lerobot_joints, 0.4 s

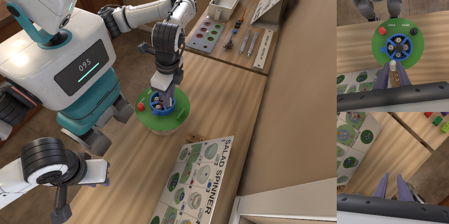R joints 103 61 -82 119 -74 104 -62, 370 -260 202, 0 0 -100, -84 -55 0, 28. L joints 107 27 -83 100 107 -102 -100, 415 85 237, 1 0 -100, -7 100 0, 24. Torso joints 359. Base. Camera 594 -219 745, -26 44 -86, 87 49 -1
{"right_j1.pos": 103.0, "right_j2.pos": 61.0, "right_j3.pos": -81.6, "right_j4.pos": 119.3, "right_j5.pos": -74.3, "right_j6.pos": 104.2, "right_j7.pos": -62.4, "right_grip.pos": 22, "left_j1.pos": 106.9, "left_j2.pos": 26.8, "left_j3.pos": -82.7, "left_j4.pos": 99.8, "left_j5.pos": 107.2, "left_j6.pos": -101.7, "left_j7.pos": -100.2, "left_grip.pos": 19, "t1.pos": 358.6, "forward.pos": 0.0, "left.pos": 0.0, "turn_left.pos": 0.0}

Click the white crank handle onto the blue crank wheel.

{"right_j1.pos": 103.1, "right_j2.pos": 60.9, "right_j3.pos": -81.5, "right_j4.pos": 119.2, "right_j5.pos": -74.2, "right_j6.pos": 104.2, "right_j7.pos": -62.4, "right_grip.pos": 22, "left_j1.pos": 107.7, "left_j2.pos": 23.0, "left_j3.pos": -82.5, "left_j4.pos": 105.4, "left_j5.pos": 109.8, "left_j6.pos": -99.1, "left_j7.pos": -90.9, "left_grip.pos": 0, "t1.pos": 358.0, "forward.pos": -0.2, "left.pos": 0.0, "turn_left.pos": 0.0}
